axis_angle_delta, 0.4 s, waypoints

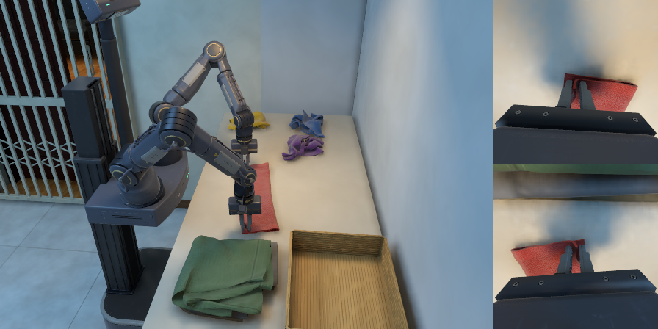R 449 -205 17, 3 1 -100, -99 -13 -3, 12. L 398 211 19, 0 0 -100, 99 13 0, 13. Base. Camera 584 -1339 973, -10 85 -52, 99 11 -1

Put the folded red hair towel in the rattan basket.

right position: -0.4 -0.1 -0.5; gripper: 3.0
left position: -0.4 0.0 -0.1; rotation: -0.63 0.72 -0.30 0.1; gripper: 3.0
base: 0.0 0.0 0.0
